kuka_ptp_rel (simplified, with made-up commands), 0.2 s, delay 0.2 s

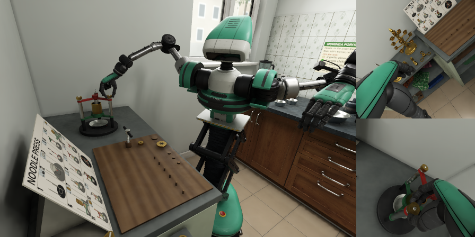R joints 34 134 -42 115 94 -40 50, 387 -562 231, 1 -1 -100, 78 -62 1, 21, tips 14 29 124, 24 64 125, 6 65 125, -10 43 56, -22 42 51. L joints 79 123 -48 121 128 -72 -25, 322 411 322, 1 0 -100, -87 50 -1, 96, tips 15 12 123, 21 -106 124, 4 -106 125, -13 -107 122, -28 -104 102. Torso joints 230. Base. Camera 1003 339 539, -77 -51 -39, -57 82 5

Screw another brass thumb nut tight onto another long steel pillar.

R: PTP_REL {A1 0.43, A2 -0.70, A3 -0.17, A4 -0.72, A5 1.30, A6 -0.50, A7 -2.61}
R: GRIP(20.7)
R: SET_thumb({thumb_x -2.0, thumb_y -13.2, thumb_z 3.0})
R: SET_index({index_x 1.1, index_y 7.0, index_z 1.2})
R: SET_middle({middle_x 0.1, middle_y 8.0, middle_z 2.0})
L: PTP_REL {A1 -0.01, A2 0.00, A3 0.05, A4 0.04, A5 -0.01, A6 0.00, A7 0.06}
